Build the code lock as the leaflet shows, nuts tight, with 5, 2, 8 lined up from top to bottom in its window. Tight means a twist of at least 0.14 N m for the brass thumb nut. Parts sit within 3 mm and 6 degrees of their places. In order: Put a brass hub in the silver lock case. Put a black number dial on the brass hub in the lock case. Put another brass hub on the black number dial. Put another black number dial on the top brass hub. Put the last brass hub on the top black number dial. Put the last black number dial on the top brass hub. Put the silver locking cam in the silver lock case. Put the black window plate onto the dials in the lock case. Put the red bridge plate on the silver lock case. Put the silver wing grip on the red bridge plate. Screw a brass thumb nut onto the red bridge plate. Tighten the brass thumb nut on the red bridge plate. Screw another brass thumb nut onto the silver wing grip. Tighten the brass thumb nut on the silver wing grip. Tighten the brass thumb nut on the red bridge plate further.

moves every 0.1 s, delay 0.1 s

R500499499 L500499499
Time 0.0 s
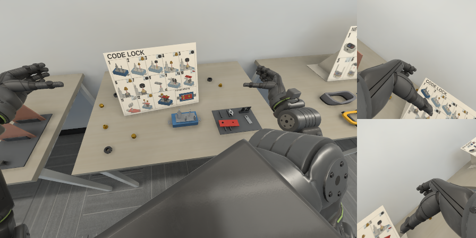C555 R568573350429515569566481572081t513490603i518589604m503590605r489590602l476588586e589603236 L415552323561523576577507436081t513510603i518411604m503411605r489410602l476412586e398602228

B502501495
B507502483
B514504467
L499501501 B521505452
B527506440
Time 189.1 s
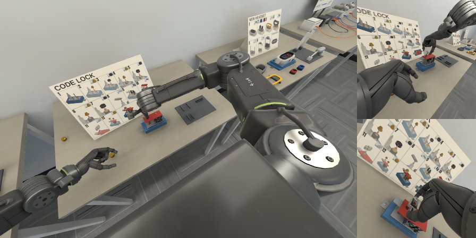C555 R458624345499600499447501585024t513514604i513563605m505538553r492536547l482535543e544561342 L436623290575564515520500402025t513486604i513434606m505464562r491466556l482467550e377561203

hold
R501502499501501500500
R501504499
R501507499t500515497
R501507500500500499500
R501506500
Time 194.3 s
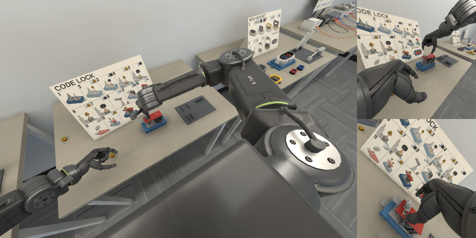C555 R458622345502600502437500578033t512508605i513570606m505537562r492534555l482533550e545559342 L436624290575564515520500402025t513486604i513434606m505464562r491466556l482467550e377561203

Rt500489501i504511501m499512530
Rt500484499i505516499m499531539
Rt500486498i505511499m500549532
Ri504508498m501538515
Rm501523502
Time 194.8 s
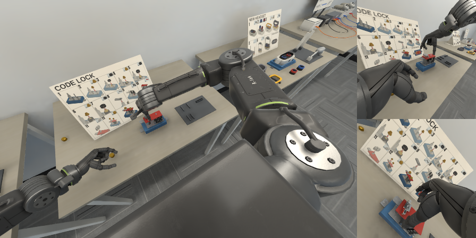C555 R458623345502600502437500578075t512493604i518587605m504573605r492534555l482533550e545559342 L436624290575564515520500402025t513486604i513434606m505464562r491466556l482467550e377561203

Rm501511499
hold
Rt500501500i500499500m501500500
R496501495500498500500t500511501i500494501m500491500 L499495500
R489504489500495500500t500516501i500489501m500488500 L494490501
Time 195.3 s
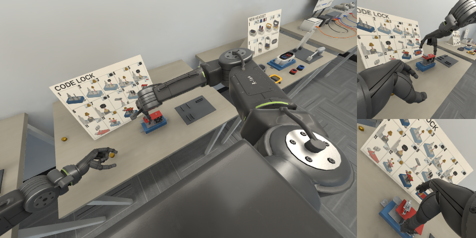C555 R458623345502600502437500578081t512491603i520588605m506588605r492534555l482533550e544559342 L436624290575564515520500402025t513486604i513434606m505464562r491466556l482467550e377561203

R482508482500491500500t500515501i500486501m500488500e489504501 L487484501e495446528
R478511477500488501500t500513500i500488500m500488500 L482480501e497444525
R475512474500487501500t500512500i500489500m500488500 L477477501e499452510
R474512473500487501500t500506500i500489500m500488500 L477475501e501472492
R473512472500486501500t500505500i500495500m500495500 L478474501e502486485
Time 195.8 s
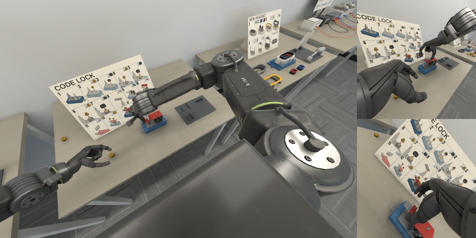C555 R450626337502600502427500569044t512512604i520570605m505568605r492534555l482533550e536562341 L430617291575564516520501402025t513486604i513434606m505464562r491466556l482467550e376545207

R472512471499485500500i500495500m500496500 L477474501e502491481
R472513470499485500500t501503500i500499500 L475473502e503494483
R469514468499484501500t500501500i500497500 L472471503e503492482
R462518461499480501500t500503500i500497500m500498500 L465463503e504491481
R455521454499476501500t500500501i500499500m499500500 L459455504e504492480
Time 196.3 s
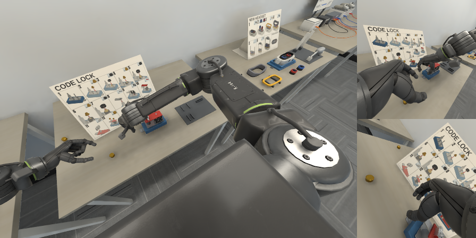C555 R438632326501600501414501552035t513516604i520563606m505563605r492534555l482533550e524565339 L420606292575564515519500402025t513486604i513434606m505464562r491466556l482467550e377541199

R452522451499475501500t501500500m500501500 L455450504e504496481
R455520455500477502500t500499500m500501500 L454450504e503502486
R465516464500482502500 L458454503e502502492
R476511475500487502500 L464459503
R488505486 L474468502
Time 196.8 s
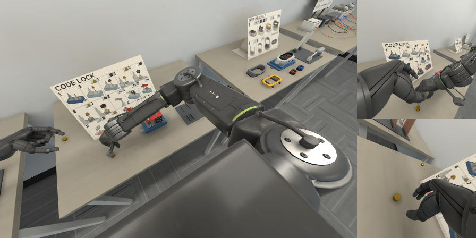C555 R421640309501600501403500523034t513516605i520563606m505563605r492534555l482533550e508570332 L402587294575564515520500402025t513486604i513434606m505464562r491466556l482467550e379540193

R495502494 L483478502
L492488501
L497494500
R501499500500500500500
hold
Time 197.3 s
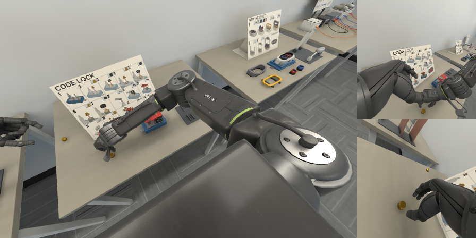C555 R418642306499600500402499519034t513516605i520563606m505563605r492534555l482533550e506571330 L395580295575564515519500402025t513486604i513434606m505464562r491466556l482467550e379539193

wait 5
L502499500
hold
hold
hold
R501507496
R501515492
R501521491
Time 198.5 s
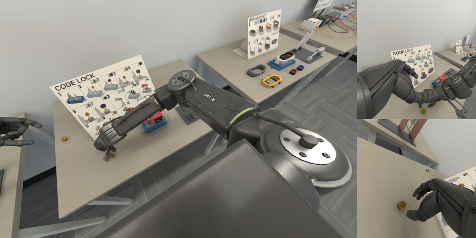C555 R418642306500600500402500519034t513516605i520563606m505563605r492534555l482533550e506572330 L395580295575564515520500402025t513486604i513434606m505464562r491466556l482467550e379539193

R501521492
R501519494
R501516496500500500500
hold
R501505500
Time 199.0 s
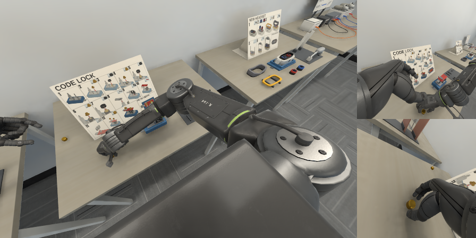C555 R418651303500600500402500519034t513516605i520563606m505563605r492534555l482533550e505577327 L395580295575564515520500402025t513486604i513434606m505464562r491466556l482467550e379539193

hold
hold
hold
Rt500503500i500497500m500497500
Rt500505500i500494500m500495500
Rt500505500m500495500
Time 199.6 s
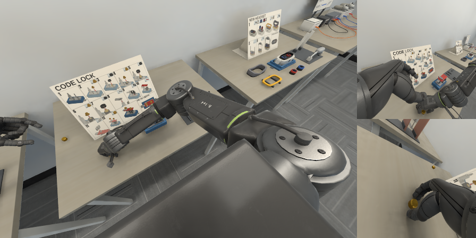C555 R418651303500600500402500519030t513518605i520560606m505561605r492534555l482533550e505578327 L395580295575564515520500402025t513486604i513434606m505464562r491466556l482467550e379539193

Rt500505500i500494500m500495500
Rt500505500i500494500m500495500
Rt500504500i500494500m500495500
Rt500504500i500494500m500495500
Rt500499500i500499500m500495500
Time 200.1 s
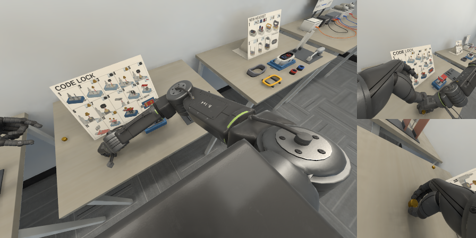C555 R418651303500600500402500519017t513523605i520553606m505554605r492534555l482533550e505578327 L395580295575564515520500402025t513486604i513434606m505464562r491466556l482467550e379539193

Rt500502499i500497499m500499499
Rt500508498i499496499m500498499
Rt501513496i499494498m500497498r500500497l500500498
Rt501511498i499495499m500497499
Ri499495498m500496498
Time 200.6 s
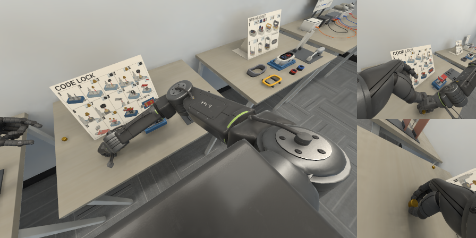C555 R418651303500600500402500519015t512525604i520551606m505553605r492534553l482533548e505578327 L395580295575564515520500402025t513486604i513434606m505464562r491466556l482467550e379539193

Rt501509498i499494498r500500498l501500498
Rr500500498
Rt501510497r500500498l500500498
Rr500500498l500500498
Rr500500498
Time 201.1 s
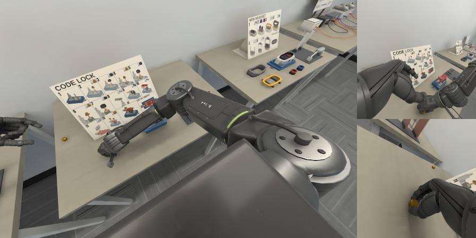C555 R418651303500600500402500519015t512525604i520551606m505553605r492534550l482533546e505578327 L395580295575564515520500402025t513486604i513434606m505464562r491466556l482467550e379539193

Rt502511497r500500498l500501498
R502495499m500495498
R502488499r500501498
R501481500l500501499
R501477500t501512497i499493498
R501479500r499501499e498484505
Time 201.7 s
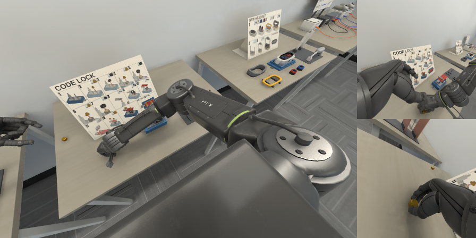C555 R418648303500600500402500519015t513525604i520551606m506553605r492535547l482535543e505575328 L395580295575564515520500402025t513486604i513434606m505464562r491466556l482467550e379539193

R501486499m499495498e497488503
Rr499501500e499492502
R501497499r500501500 L502499500
hold
hold
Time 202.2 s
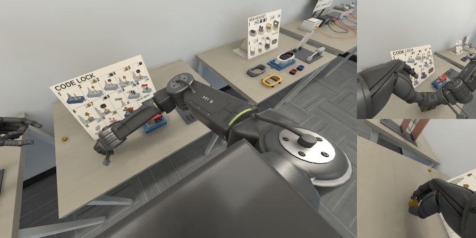C555 R418643303500600500402500519014t513525604i521551606m505552605r491536547l482535543e505572329 L395580295575564515520500402025t513486604i513434606m505464562r491466556l482467550e379539193

hold
L502499499
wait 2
R508493506
R516487513
R528478525
R538471533
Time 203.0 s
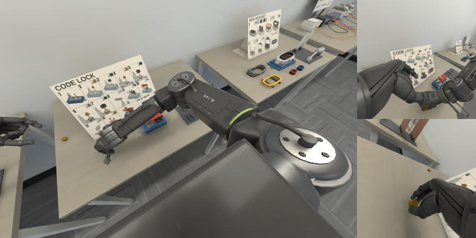C555 R421641306500600500402500519014t512525604i521551606m505552605r492536547l482535543e510570333 L395580295575564515520500402025t513486604i513434606m505464562r491466556l482467550e379539193

R546465541499500501500e551468527
R551463546
R555466549
R557471552
R559478553500500500500t502512496i498492497e566470509
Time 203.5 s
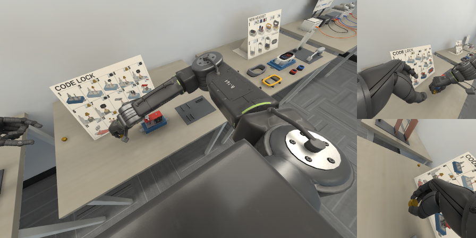C555 R439628323498600500402499519014t512525604i521551606m505552605r492536547l482535543e533558342 L395580295575564515520500402025t513486604i513434606m505464562r491466556l482467550e379539193

R560484554499500501500e563474503 Le500500501
R561491554e560478499
R559496553e554483495 Le500496502
R550501545e541489494
R539506535500500500500e529495495 Le500499501
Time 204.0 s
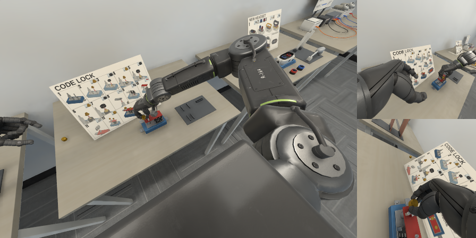C555 R462623345497600499402498519014t513525604i520551605m505552605r492536547l482535543e556549342 L395580295575564515520500402025t513486604i513434606m505464562r491466556l482467550e379539193

R524510521e515500497
R513512511e505504499
R505510504e499504501
hold
hold
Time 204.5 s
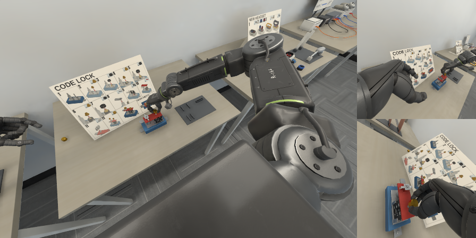C555 R470627352497600499402497519014t513525604i520551605m505552605r492536547l482535543e560550341 L395580295575564515520500402025t513486604i513434606m505464562r491466556l482467550e379539193

hold
hold
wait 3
R501500498501500501500
hold
R501501498
